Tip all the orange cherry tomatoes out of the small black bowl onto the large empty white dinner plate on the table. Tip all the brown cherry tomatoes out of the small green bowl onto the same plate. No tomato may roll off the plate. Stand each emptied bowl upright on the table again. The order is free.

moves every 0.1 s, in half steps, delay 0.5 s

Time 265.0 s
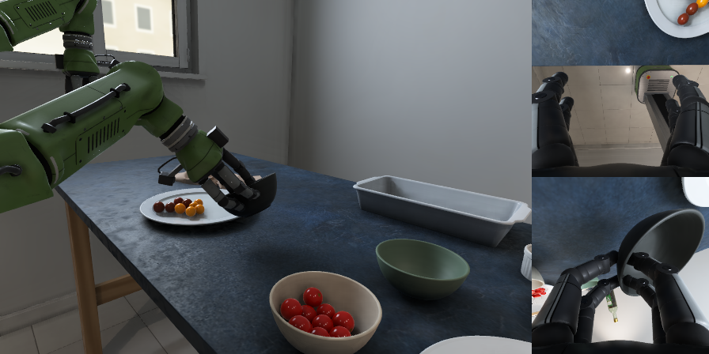C513 R494544392564573523495475597000t519493646i518506645m482510645r482496645e433516305 L393512451500600497564498423126t518574647i518426647m482426647r482574647e370475383

R520540465512516525500
R514544474508510514500
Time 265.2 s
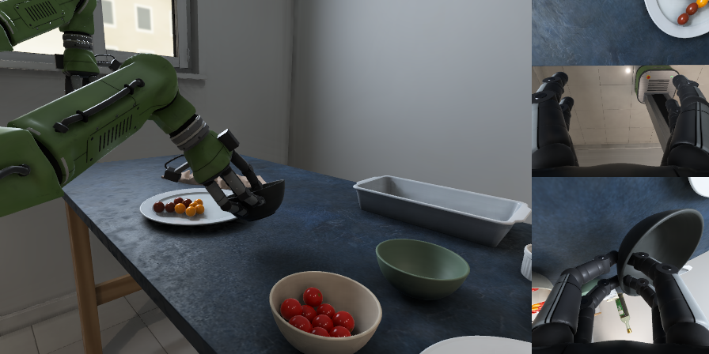C513 R497545388558579522505469595000t519493646i518506645m482510645r482496645e435516304 L393512451500600497564498423126t518574647i518426647m482426647r482574647e370475383

R506538486504504507500
R500528494
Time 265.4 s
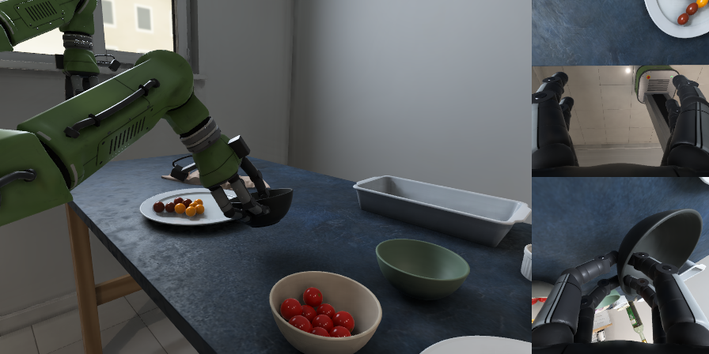C513 R499548385550583523515465593000t519493646i518506645m482510645r482496645e438517302 L393512451500600497564498423126t518574647i518426647m482426647r482574647e370475383

R500516497t499518490i501475485m501479489r501520489
R500508497t500506497i500491496m500493497r500507497
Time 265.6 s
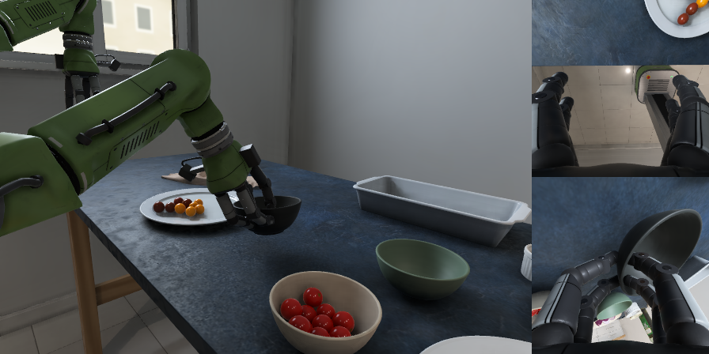C513 R501551381543587524525463589000t519493646i518506645m482510645r482496645e440517300 L393512451500600497564498423126t518574647i518426647m482426647r482574647e370475383

Rt500499500i500501500m500501500r500499500
Rt500499500i500501500
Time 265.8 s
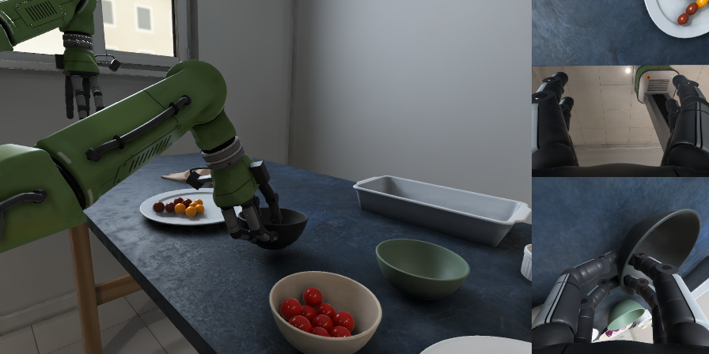C513 R502556379538589525531462587000t519493646i518506645m482510645r482496645e441519297 L393512451500600497564498423126t518574647i518426647m482426647r482574647e370475383

Rt500499500i500501500m500502500r500499499
Rt500498500i500502500m500502500r500499499
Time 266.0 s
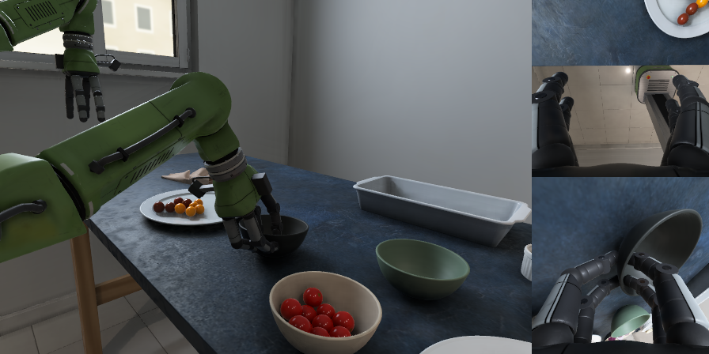C513 R503560378537589525532462587000t519493646i518506645m482510645r482496645e441520297 L393512451500600497564498423126t518574647i518426647m482426647r482574647e370475383

Rt500494500i500507500m500506500r500493500
Rt500490500i500510500m500509501r500487500
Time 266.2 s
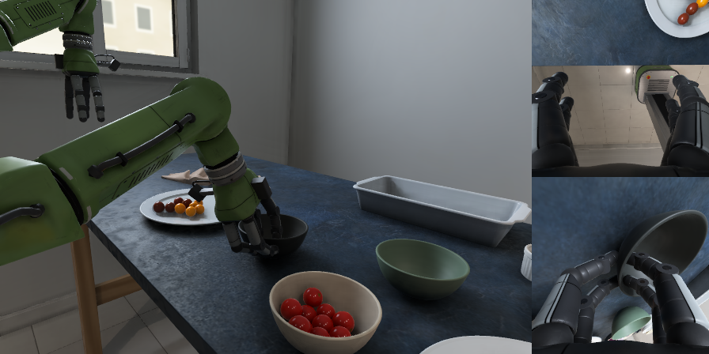C513 R502561378537589525532462587000t519492646i518507646m482510645r482495646e441520297 L393512451500600497564498423126t518574647i518426647m482426647r482574647e370475383

Rt500493500m500506500
Rm500502500r500493500
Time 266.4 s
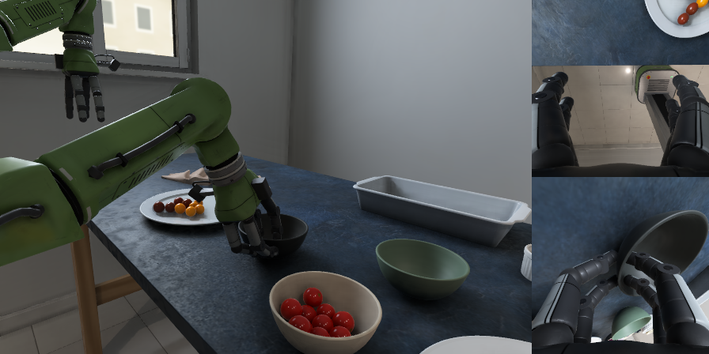C513 R503561378537589525532462587002t519490646i518508646m482512646r482493646e441520297 L393512451500600497564498423126t518574647i518426647m482426647r482574647e370475383

hold
Rm500499501r500500501
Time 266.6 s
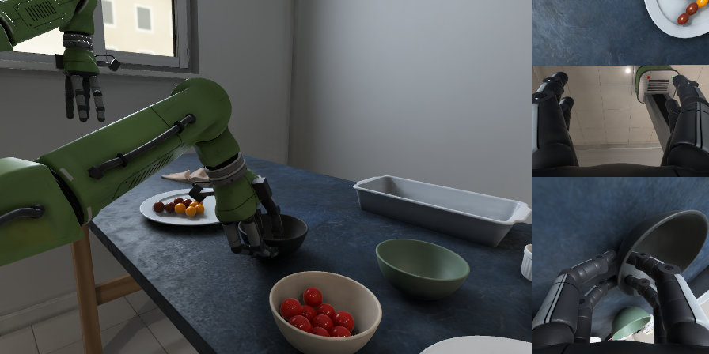C513 R503561378537589525532462587004t519489646i518509646m482513646r482492646e441520297 L393512451500600497564498423126t518574647i518426647m482426647r482574647e370475383

hold
hold
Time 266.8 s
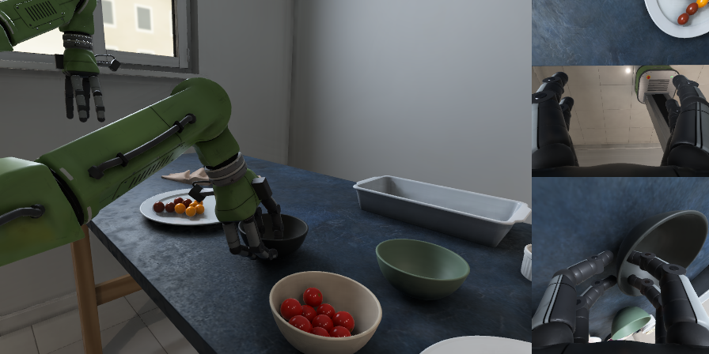C513 R503561378537589525532462587017t519483646i518516646m482519646r482485646e441520297 L393512451500600497564498423126t518574647i518426647m482426647r482574647e370475383

hold
R497482494t500497501i500503501m500503500r500497500
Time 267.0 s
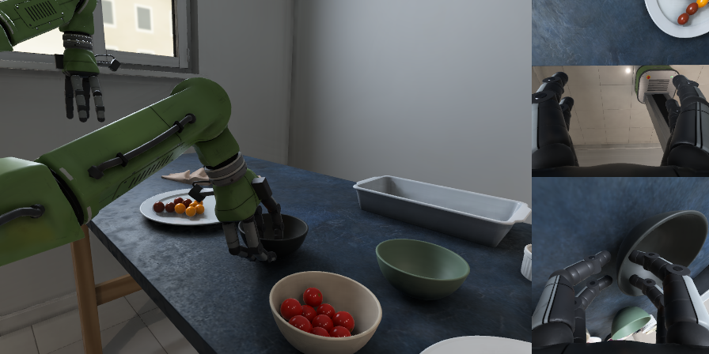C513 R503561378537589525532462587022t519481646i518519646m482519647r482480646e441520297 L393512451500600497564498423126t518574647i518426647m482426647r482574647e370475383

R495464488t500494501i500506501m500506500r500495500
R494440481t500495500
R492424477t500499500i500502500m500502500r500499500
R488410475t500495500i500505500m500505500r500495500
R481406474t500490500i500510500m500510500r500489500
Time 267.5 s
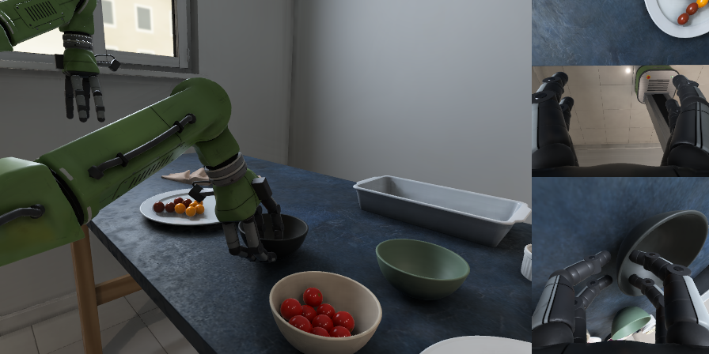C513 R503561378537589525532462587022t519481646i518519646m482519647r482481647e441520297 L393512451500600497564498423126t518574647i518426647m482426647r482574647e370475383

R477410475t500487500i500513500m500513500r500486500
R477422478
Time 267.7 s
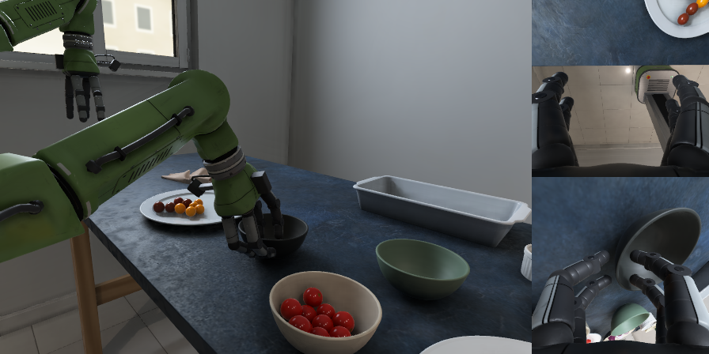C513 R502557378537589526532462587027t519478647i518521647m482521647r482479647e441520296 L393512451500600497564498423126t518574647i518426647m482426647r482574647e370475383

R481440482
R486460485
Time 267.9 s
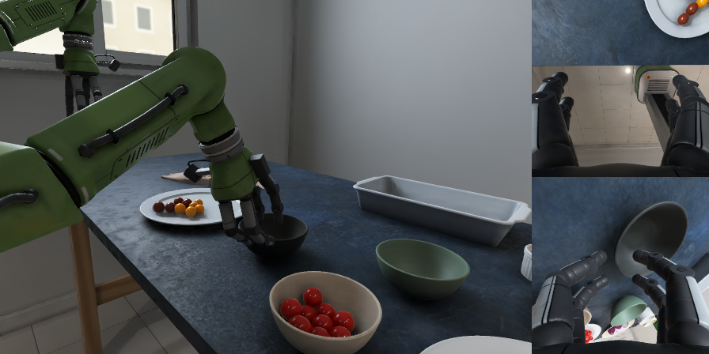C513 R501549376538589526532461587032t519476647i518524647m482524647r482476647e441519296 L393512451500600497564498423126t518574647i518426647m482426647r482574647e370475383

R492480491
hold
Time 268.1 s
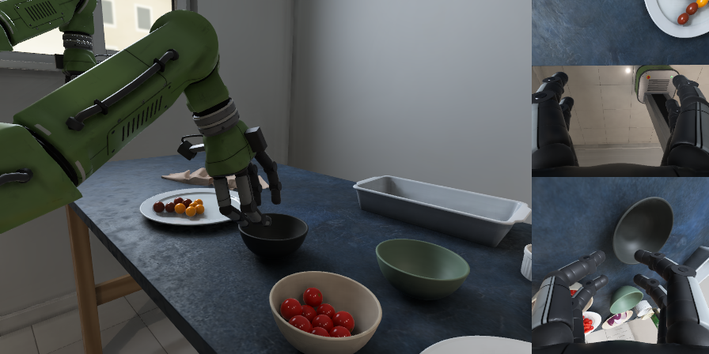C513 R500539373538589526532461587040t519472647i518527647m482528647r482473647e441516296 L393512451500600497564498423126t518574647i518426647m482426647r482574647e370475383

R500498497
hold
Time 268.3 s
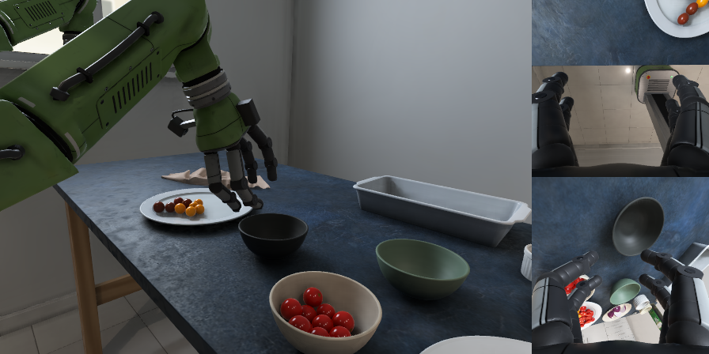C513 R497531371538589526532461587055t519464647i518535647m482535647r482464647e440514296 L393512451500600497564498423126t518574647i518426647m482426647r482574647e370475383

hold
hold
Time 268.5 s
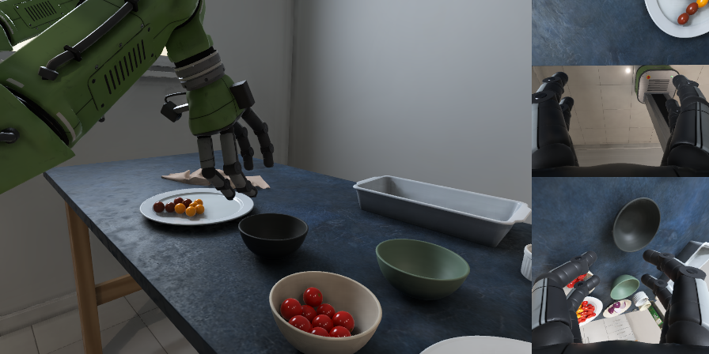C513 R496526369538589526532461587058t519463647i518537647m482537647r482463647e440512296 L393512451500600497564498423126t518574647i518426647m482426647r482574647e370475383

hold
hold
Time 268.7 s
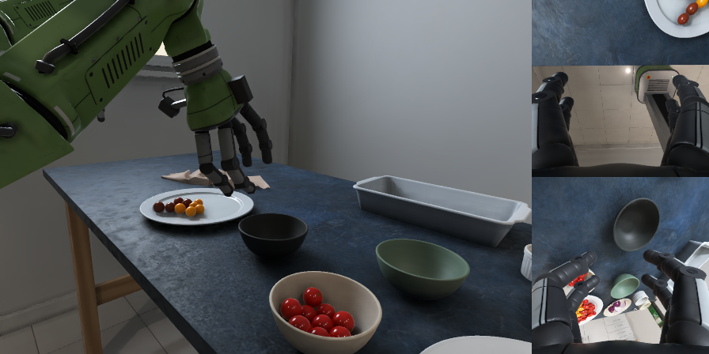C513 R495526369537589526532462587058t519463647i518537647m482537647r482462647e440512296 L393512451500600497564498423126t518574647i518426647m482426647r482574647e370475383

hold
hold
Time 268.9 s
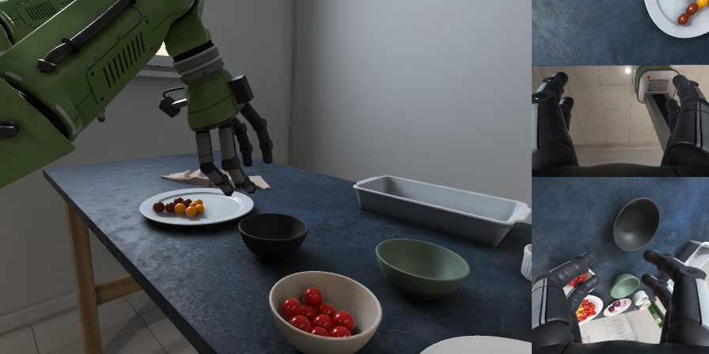C513 R495526369537589525532462587058t519463647i518537647m482537647r482462647e440511296 L393512451500600497564498423126t518574647i518426647m482426647r482574647e370475383

hold
hold
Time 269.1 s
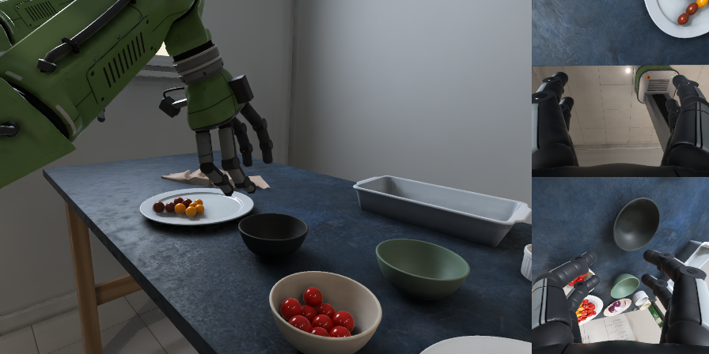C513 R495526369537589525532462587058t519463647i518537647m482537647r482462647e440511296 L393512451500600497564498423126t518574647i518426647m482426647r482574647e370475383

hold
hold
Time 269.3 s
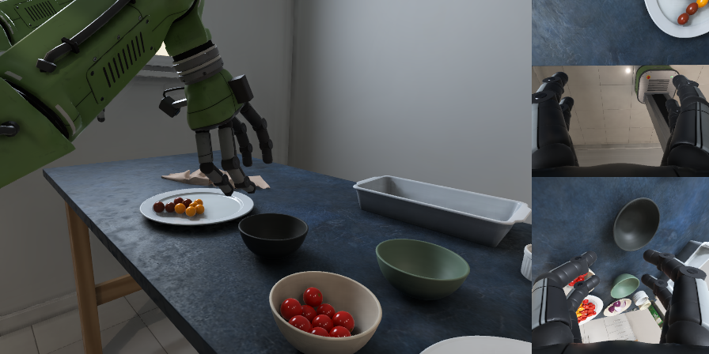C513 R495526369537589525532462587058t519463647i518537647m482537647r482462647e440511297 L393512451500600497564498423126t518574647i518426647m482426647r482574647e370475383

hold
hold
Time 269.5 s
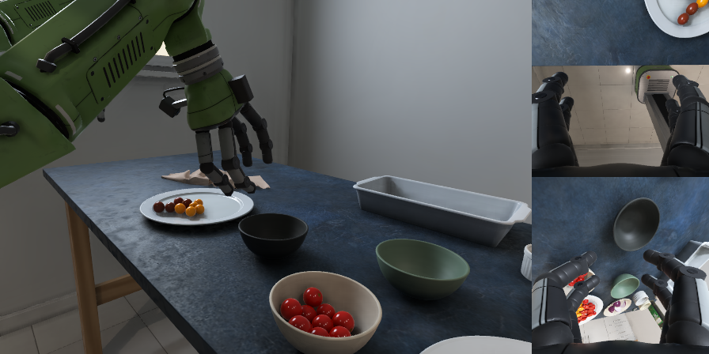C513 R495526369537589525532462587058t519463647i518537647m482537647r482462647e440511297 L393512451500600497564498423126t518574647i518426647m482426647r482574647e370475383

done
